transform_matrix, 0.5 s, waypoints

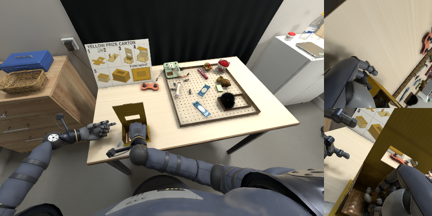R 410 101 787, 31 16 -94, 95 1 31, 11, tips 14 27 125, 15 63 126, 7 44 73, -10 41 65, -22 39 59. L 453 213 839, 21 -97 13, -38 4 92, 53, tips 15 -1 124, 15 -93 126, 7 -44 74, -10 -40 66, -21 -39 59. Head -7 54. Camera 122 -9 1390, 58 -7 -81, -13 -99 0
right matrix: -0.054 0.950 0.308 0.410 0.988 0.006 0.155 0.101 0.146 0.312 -0.939 0.787; gripper: 0.011; thumb: 0.014 0.027 0.125; index: 0.015 0.063 0.126; middle: 0.007 0.044 0.073; ring: -0.010 0.041 0.065; little: -0.022 0.039 0.059
left matrix: 0.900 -0.384 0.205 0.453 0.237 0.038 -0.971 0.213 0.365 0.923 0.125 0.839; gripper: 0.053; thumb: 0.015 -0.001 0.124; index: 0.015 -0.093 0.126; middle: 0.007 -0.044 0.074; ring: -0.010 -0.040 0.066; little: -0.021 -0.039 0.059
head: -0.128 0.949

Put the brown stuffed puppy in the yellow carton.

right gripper: 0.036; thumb: 0.014 0.011 0.124; index: 0.015 0.080 0.125; middle: 0.007 0.043 0.074; ring: -0.010 0.041 0.066; little: -0.021 0.039 0.059
left matrix: 0.900 -0.384 0.205 0.453 0.237 0.037 -0.971 0.213 0.365 0.923 0.125 0.839; thumb: 0.015 -0.001 0.125; little: -0.021 -0.040 0.059
